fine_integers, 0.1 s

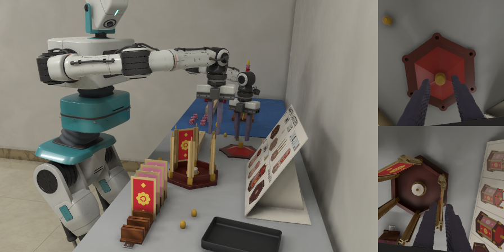R 530 0 188, 0 0 -100, 99 17 0, 16. L 563 331 73, 0 0 -100, 96 -27 0, 40. Base. Camera 869 -1168 559, -33 90 -28, 93 36 3
52962,31,18840,20271,23983,57,1588,56291,33100,7250,25013,18982,-7,4028,0,0,0

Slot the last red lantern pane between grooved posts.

52095,-3570,21499,22633,21861,-32,1988,56311,33086,7273,25024,18996,-1,4028,-21,0,0
